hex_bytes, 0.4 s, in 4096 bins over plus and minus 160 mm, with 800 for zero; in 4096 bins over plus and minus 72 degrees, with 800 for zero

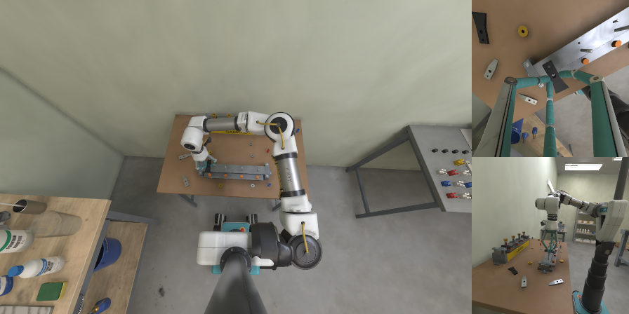R -169 913 361, 5 100 0, 44 -2 -90, 12, tips 0 -6 197, 23 13 199, -4 1 197. Base. Camera 1029, 0 91 41, 100 0 0

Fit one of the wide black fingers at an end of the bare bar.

7FF7FC87A800800800FFF800800800800800800800800800800800800
